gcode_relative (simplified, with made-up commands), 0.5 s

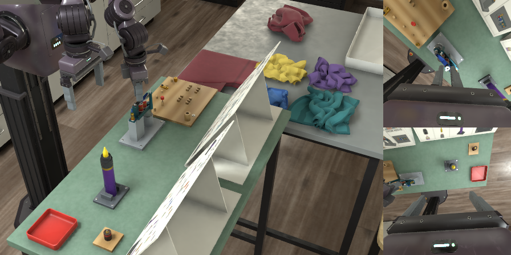R 442 -289 328, 0 0 -100, 0 -100 0, 110. L 439 -45 165, 0 0 -100, 69 -72 0, 17. Base. Camera 1134 -1083 1047, -34 69 -63, 90 44 0

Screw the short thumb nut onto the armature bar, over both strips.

T2 G91 G1 X-0.3 Y0.0 Z-0.4 A-0.1 B-0.2 C57.2 S17.4
